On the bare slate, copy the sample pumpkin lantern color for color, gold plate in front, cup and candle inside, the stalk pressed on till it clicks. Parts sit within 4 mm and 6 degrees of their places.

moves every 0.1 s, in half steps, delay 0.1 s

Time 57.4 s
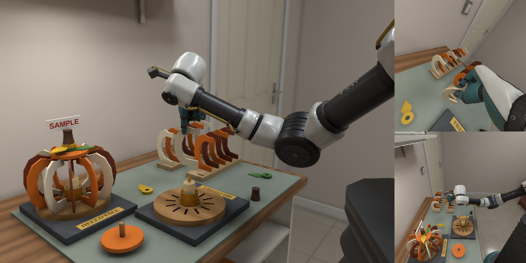C515 R491559476485598512524492597000t515539625i516555625m507544566r490542558l478541553e558549414

R485490444497458501500
R485490444500456500500
R487490445500456500500
R486490442500458500500
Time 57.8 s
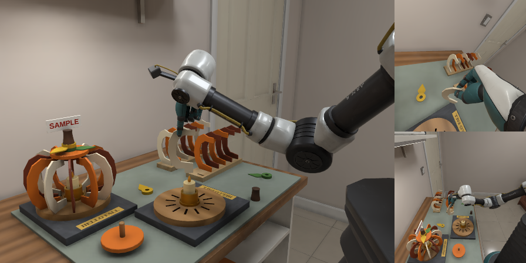C515 R487558466482598507495492600000t515539625i516555625m507544566r490542558l478541553e564552414

R486490441500458500500
R486492441500456500500
R488492441500456500500
R491494440498456499500
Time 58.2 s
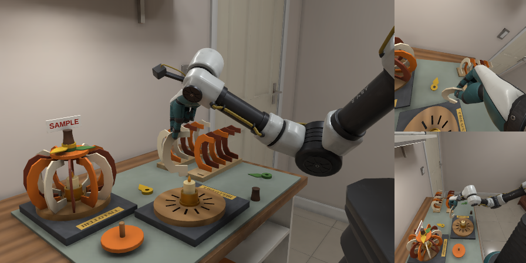C515 R484557455481598502467492594000t515539625i516555625m507544566r490542558l478541553e569554414

R489494437497456501500
R490496435497456501500
R492494436499458502500
R492496436500458500500
